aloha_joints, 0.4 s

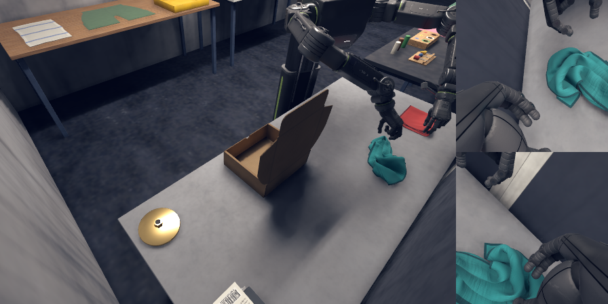R joints 96 22 -119 91 58 -40 64, 579 -17 131, 0 0 -100, 89 45 0, 32, tips 13 18 104, 20 62 105, 5 62 105, -9 34 55, -18 33 50. L joints 96 43 -120 87 94 -27 4, 596 174 130, -1 0 -100, -77 64 1, 35, tips 12 -16 104, 20 -63 106, 5 -63 105, -8 -34 56, -18 -33 50. Torso joints 762. Base. Camera 1104 -864 796, -66 22 -71, 31 95 1
[1.679, 0.747, -2.103, 1.525, 1.640, -0.476, 0.067, 0.43, 0.012, -0.016, 0.104, 0.020, -0.063, 0.106, 0.005, -0.063, 0.105, -0.008, -0.034, 0.056, -0.018, -0.033, 0.050, 1.670, 0.379, -2.073, 1.586, 1.016, -0.693, 1.120, 0.40, 0.013, 0.018, 0.104, 0.020, 0.062, 0.105, 0.005, 0.062, 0.105, -0.009, 0.034, 0.055, -0.018, 0.033, 0.050, 0.762, 0.000, 0.000, 0.000]

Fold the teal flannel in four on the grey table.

[1.516, 0.624, -1.944, 1.332, 1.849, -0.539, -0.345, 0.34, 0.012, -0.019, 0.104, 0.020, -0.060, 0.106, 0.005, -0.061, 0.105, -0.008, -0.034, 0.055, -0.018, -0.033, 0.050, 1.567, 0.221, -2.010, 1.586, 0.822, -1.030, 1.607, 0.39, 0.013, 0.017, 0.104, 0.020, 0.061, 0.105, 0.005, 0.061, 0.106, -0.008, 0.034, 0.056, -0.018, 0.033, 0.049, 0.761, 0.000, 0.000, 0.000]
